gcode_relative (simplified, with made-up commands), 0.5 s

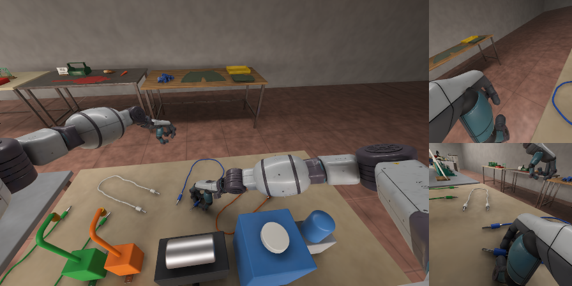R 503 29 840, -27 37 -89, 80 60 0, 7, tips 25 39 133, 26 77 135, 9 54 93. L 862 175 958, -13 -21 -97, -84 54 0, 13, tips 24 -34 133, 26 -82 135, 9 -54 92. Base. Camera 126 -10 1547, 75 -9 -65, -11 -99 0

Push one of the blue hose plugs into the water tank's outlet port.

T1 G91 G1 X0.1 Y-0.2 Z-0.4 A0.0 B0.0 C0.0 S2.8
T1 M100 (thumb) 0.4 1.6 -1.2
T1 M100 (index) 1.0 -5.0 -1.2
T1 M100 (middle) 0.5 0.0 -1.2
T2 G91 G1 X0.0 Y0.0 Z0.0 A0.0 B0.0 C0.0 S13.3
